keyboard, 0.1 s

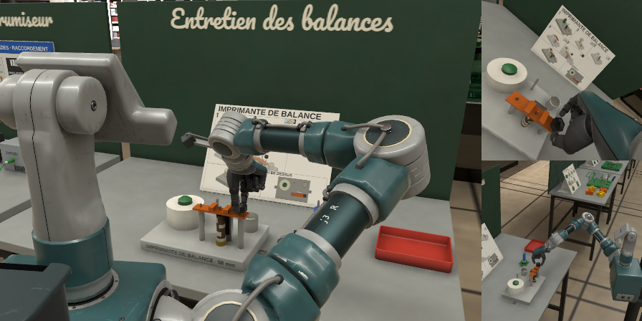R -2 424 908, -1 100 1, 33 0 94, 21, tips 16 22 124, 15 72 126, 7 44 65, -9 40 58, -22 42 52. Base. Camera 572, 0 33 94, 100 0 0

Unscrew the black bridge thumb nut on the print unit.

> r1 e12 x5 thumb 0 7 0 index 0 -8 0 middle 0 -1 5 ring 0 1 5 little 0 0 4
